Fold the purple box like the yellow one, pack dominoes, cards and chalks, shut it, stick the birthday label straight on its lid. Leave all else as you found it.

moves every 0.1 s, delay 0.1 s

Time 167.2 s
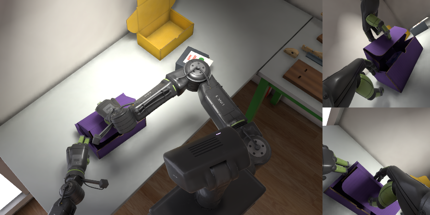C558 R452772404502598520433486573054t514512624i524581625m506581625r490540566l479539559e531728422 L429793383497581559503559419045t514482624i524421625m506424625r490460566l479461560e412754264

R494513509496500497500t503502500 Li500508500
R499512504501500501500t503504501
R504512498506500506500 Li500509500
R507514494509500508500t501504500 Li500509500
R507514494510501508500t500508500i500496500m500497500r500500499e498504499 Li500510500
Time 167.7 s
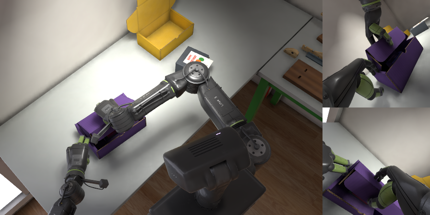C558 R451778406501598520433485573057t515509625i523582625m506581625r490540566l479539559e531732422 L429793383497581559503559419045t514482624i524421625m506424625r490460566l479461560e412754264

R507514493510501508500t500509499i500495500r500500497l500501498e497505499
R508512493509500507500i500494500m500495499 Li500510499
R506508495505500504500t500507500r500500497l501500497 Li500511499
Rr500501498 Li500511499
R502503499500500499500r500501498l500500498
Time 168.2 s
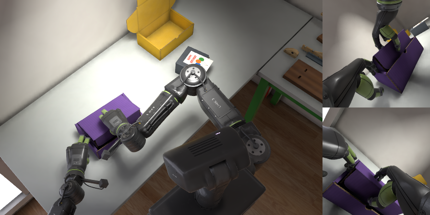C558 R453783403488592536437465569057t515512624i524584625m506583625r490540563l479540557e530734422 L429793383497581559503559419044t514482624i524422626m506424625r490460566l479461560e412754264

Li500511499
Li499512499
R503502498 L500507500
R507503494501500501500 L497501497
R510505490502500502500 L493493493i499512498
